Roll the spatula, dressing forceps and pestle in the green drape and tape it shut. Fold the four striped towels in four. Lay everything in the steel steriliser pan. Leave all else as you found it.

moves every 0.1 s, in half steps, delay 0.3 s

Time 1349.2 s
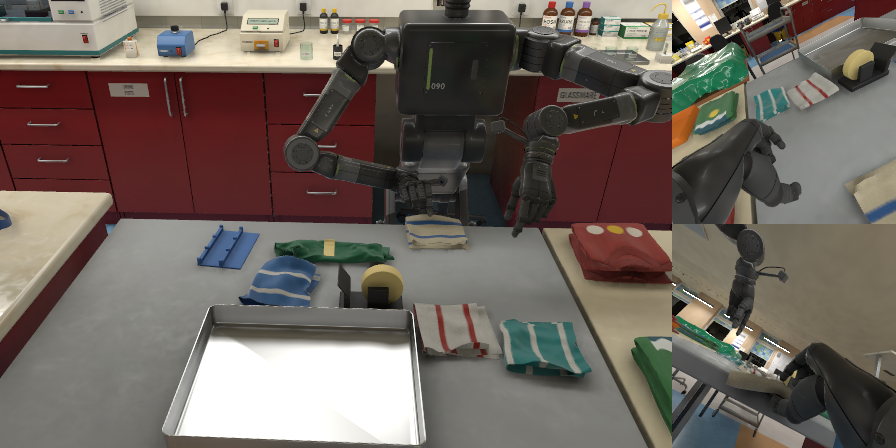C530 R560674557512543411498410456013t515526624i515565625m507544574r490540566l479539560e478653609 L597654515474597501503499600036t515488624i515418625m506456574r490460566l478461559e685601567

Rr500500501l500500501
Rm500500501l500500501
hold
hold
hold
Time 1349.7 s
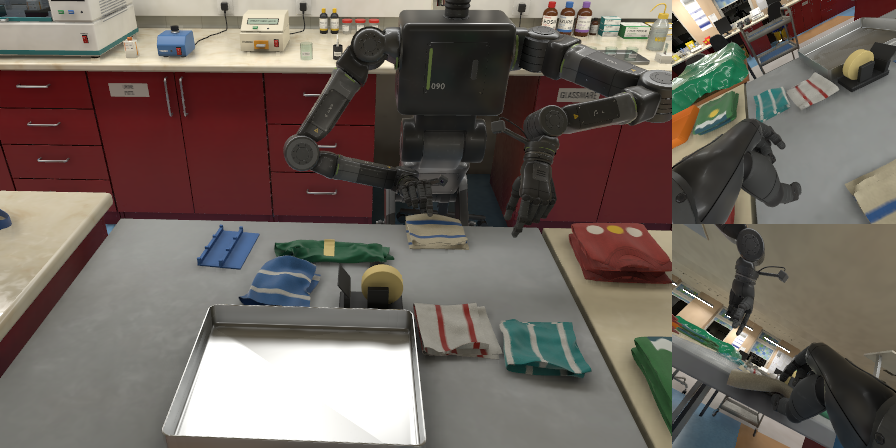C530 R560674557512543411498410456012t515528624i516566625m506544574r490540566l479539560e478653609 L597654515474597501503499600036t515488624i515418625m506456574r490460566l478461559e685601567

R499500502502500501500t500501500
R499500502504500500500t500506499i500495499m500500499r500500499l500500499e499496495
R499500502506500501500t500502500i500498500m499500500
R499500502506500501500t500504500i500496500
R499502502506500501500
R499502502507500500500t500503500i500496500r500500501
Ri500498500m501500500
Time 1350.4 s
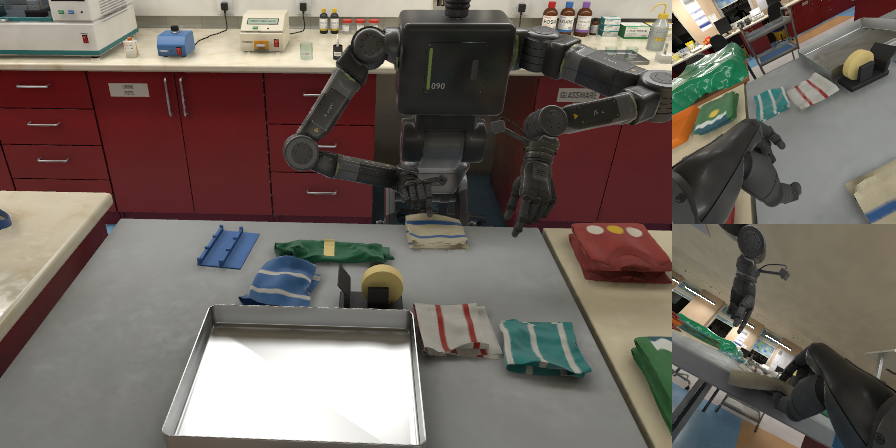C530 R560674557512546412499412453008t515530624i516563625m506544574r490540566l478539559e478652608 L597654515474597501503499600036t515488624i515418625m506456574r490460566l478461559e685601567

Rt501506498i501494498m501500499r500500499
Rt501513496i502487496m500500497r500500497l501501497
Rt501517495i502484494
Rm500500497r500500497
R499500502m500500497r500500497l500500498
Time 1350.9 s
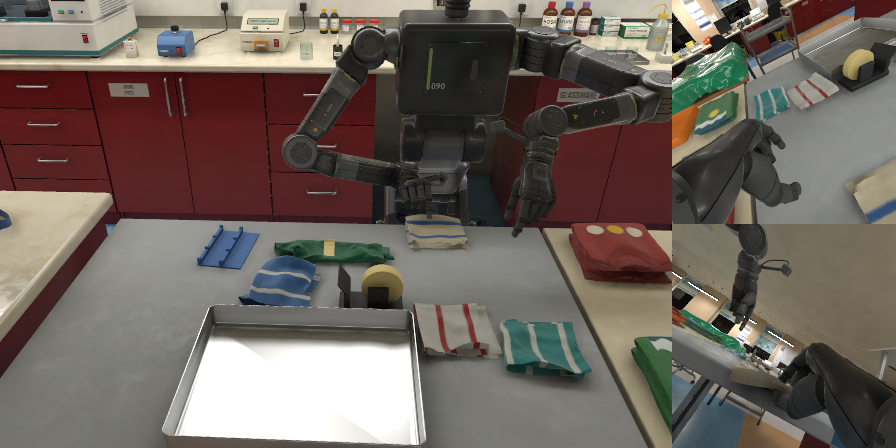C530 R559675558512549414499413450003t515534624i516560625m506544574r490540565l478539559e478652609 L597654515474597501503499600036t515488624i515418625m506456574r490460566l478461559e685601567

Rt502511496i502489496m500500497r500500497l500500498
Ri502488496m500500497r500500497l500501498
Rt502512496m500500497r500500497l500501498
Ri502487495m500500497l500501498
Rm500500497r500501498l500501498
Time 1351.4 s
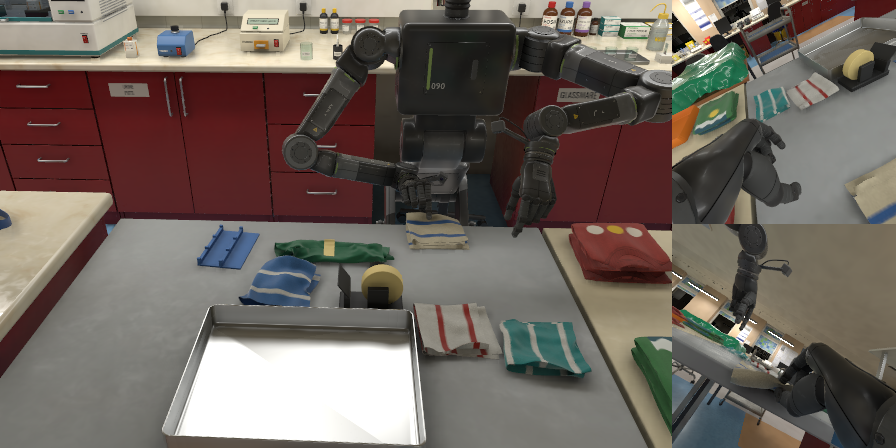C530 R559675558512549414499413450000t515539623i516555624m506544569r490540561l479540555e478652609 L597654515474597501503499600036t515488624i515418625m506456574r490460566l478461559e685601567

Rt502513495m500500497l500501498
Rr500501499
Rm500501498r499501499
R500498500
R501492498r499501499
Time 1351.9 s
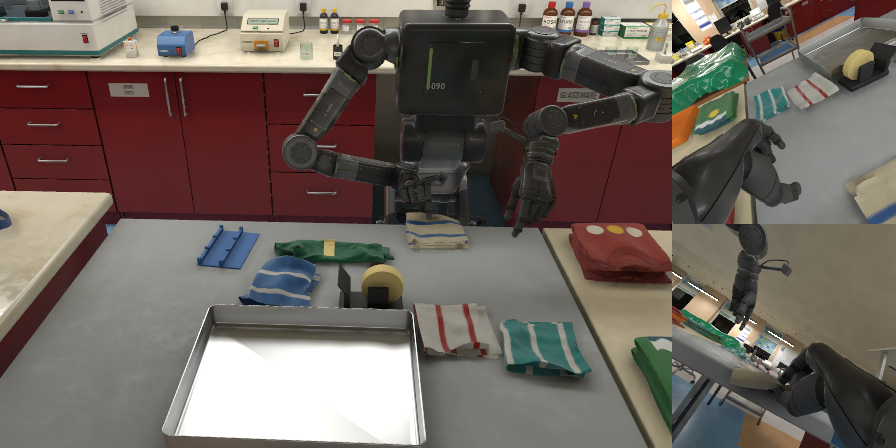C530 R559675558512549414499413450000t515539623i516555624m506544564r490541557l478542552e477652609 L597654515474597501503499600036t515488624i515418625m506456574r490460566l478461559e685601567

R501486494502502501500r500501499
R502478489r500502499
R501474487503500499500
R501466482503500499500
R499462478504500500500
R498458476505500499500e491484479
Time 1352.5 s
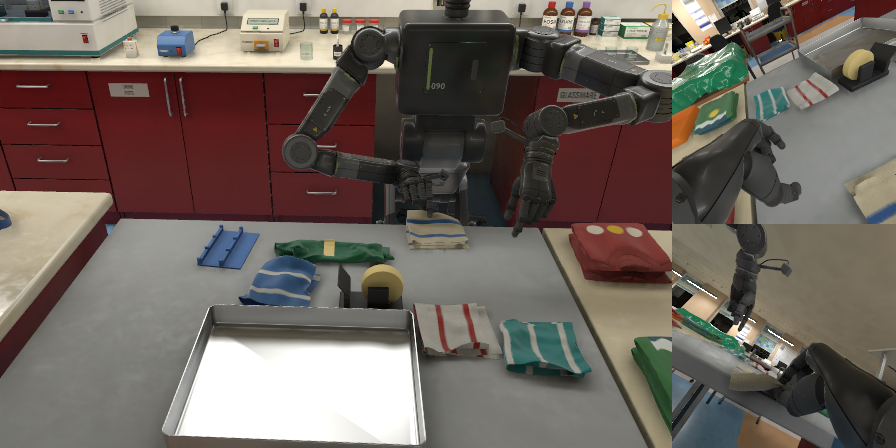C530 R560672556511550414499414449000t515539623i516555624m506545563r490543556l478542551e478652608 L597654515474597501503499600036t515488624i515418625m506456574r490460566l478461559e685601567

R499458474507500500500
R499458474507500500500
R498458471507500500500
R496458470507500500500
R496460470
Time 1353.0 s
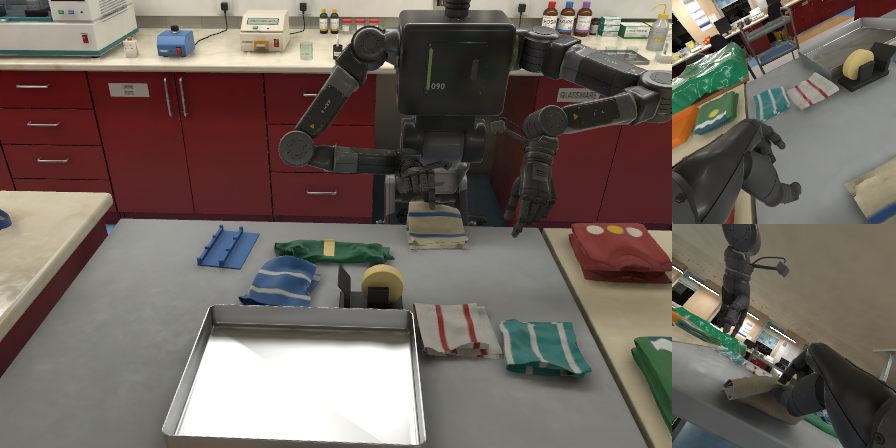C530 R559663551511554417499416445000t515539623i516555624m506545563r490543556l478542551e476648604 L597654515474597501503499600036t515488624i515418625m506456574r490460566l478461559e685601567

R495460472504500500500
R497460473507500500500e497478473
R495460472507500500500
R496460470507500500500
R494460471507500500500
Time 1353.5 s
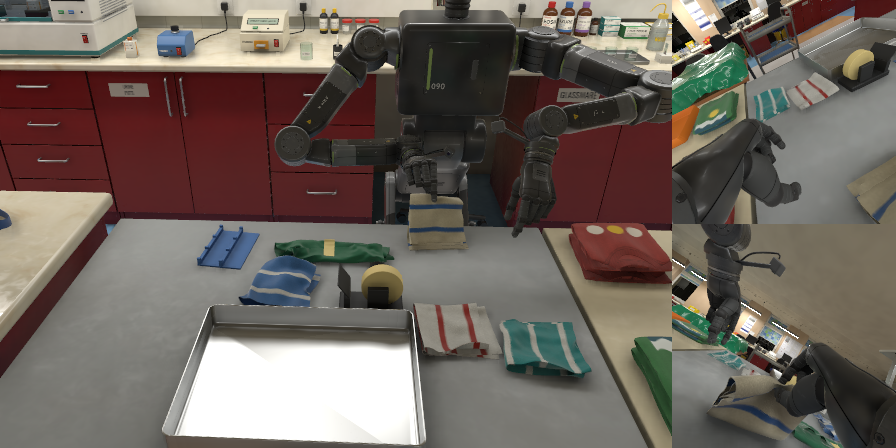C530 R559654543511559420499419441000t515539623i516555624m506545563r490543556l478542551e474645600 L597654515474597501503499600036t515488624i515418625m506456574r490460566l478461559e685601567

R493458473507500500500
R488458472
R488460472504500500500
R486458471504500500500e491468476
R486460471507500500500e490466478
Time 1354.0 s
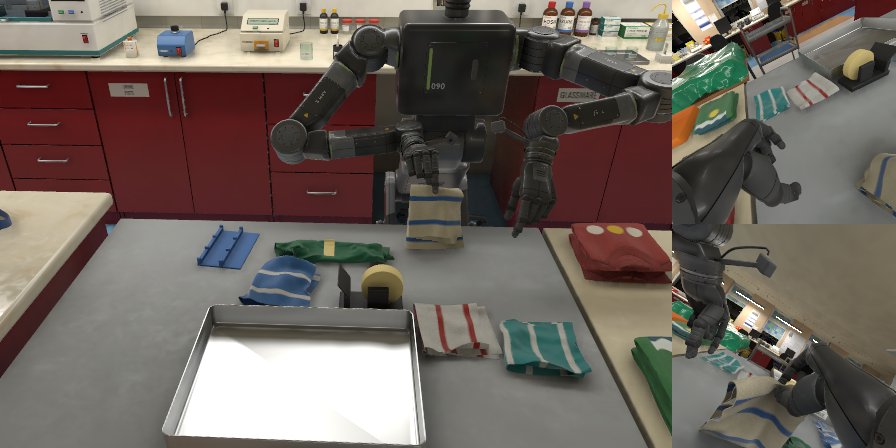C530 R557644536512564424498423436000t515539623i516555624m506545563r490543556l478542551e473639594 L597654515474597501503499600036t515488624i515418625m506456574r490460566l478461559e685601567

R485460473507500500500e488466481
R484462475507500500500
R483464477
R482466476504500500500
R477466475
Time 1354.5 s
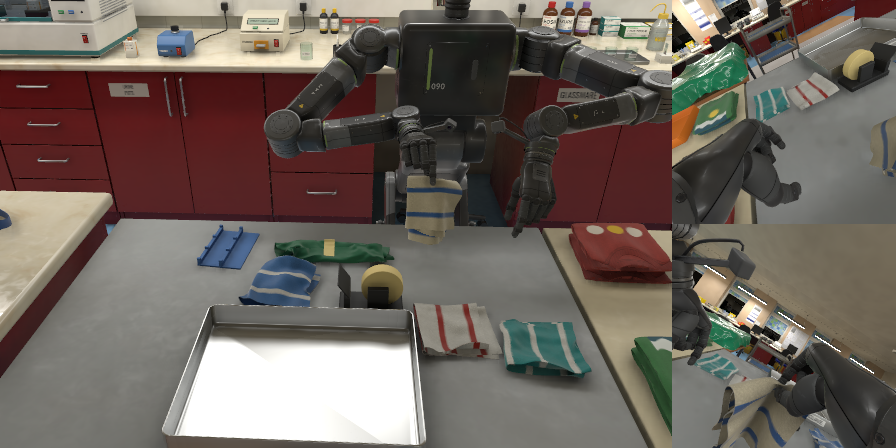C530 R554635529512568427498427432000t515539623i516555624m506545563r490543556l478542551e471632589 L597654515474597501503499600036t515488624i515418625m506456574r490460566l478461559e685601567

R475466476503500499500
R471466479503500499500
R470468480503500499500
R468468479503500499500
R465470480503500499500
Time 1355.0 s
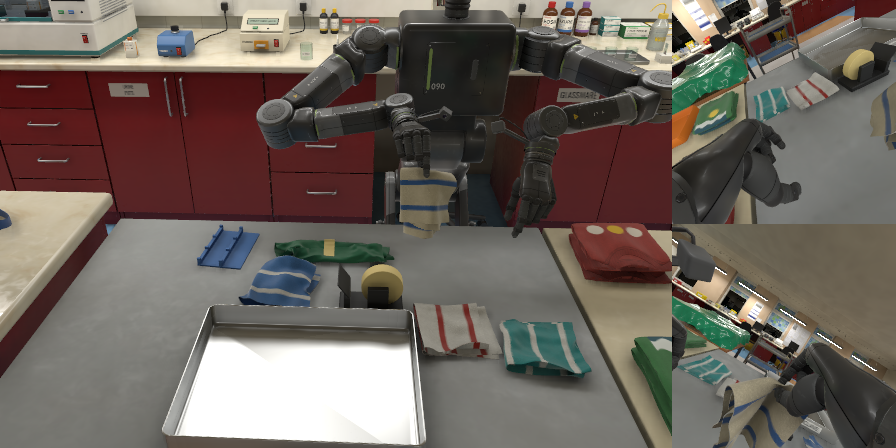C530 R549627522512570430498429429000t515539623i516555624m506545563r490543556l478542551e467625588 L597654515474597501503499600036t515488624i515418625m506456574r490460566l478461559e685601567

R464470479e473462515
R463472481503500499500
R463472481504500500500
R463476481
R463478481
